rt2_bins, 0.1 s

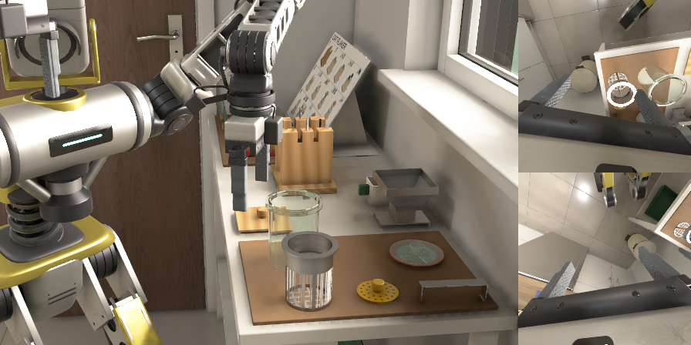R 280 -195 1188, 0 0 -100, 0 100 0, 110. L 378 126 1000, 0 0 -100, -48 88 0, 110. Base. Camera 1063 -560 1409, -65 67 -37, 72 70 0

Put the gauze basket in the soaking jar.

0 128 128 128 128 128 128 0 132 140 116 128 128 140 93 128 128 128
